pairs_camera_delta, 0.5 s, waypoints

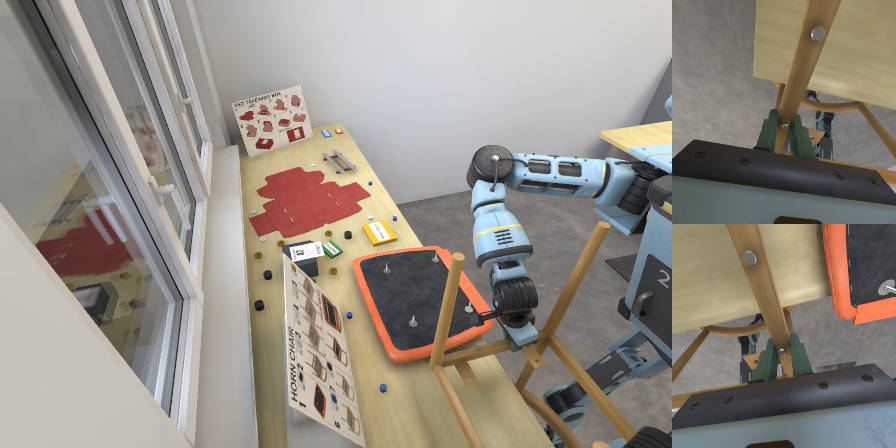R 447 301 915, 28 71 64, -23 -60 77, 18. L 524 498 661, 28 72 64, -24 -59 77, 18. Base. Camera 945, -6 -78 -62

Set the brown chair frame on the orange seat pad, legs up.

R: position x=+0 y=-3 z=-1 rotation rx=+0.0 ry=+0.0 rz=-0.1 grip=-18 | L: position x=+0 y=-4 z=-1 rotation rx=-0.1 ry=+0.0 rz=-0.2 grip=-18 | base forward=+0 left=-36 turn_left=+0.0
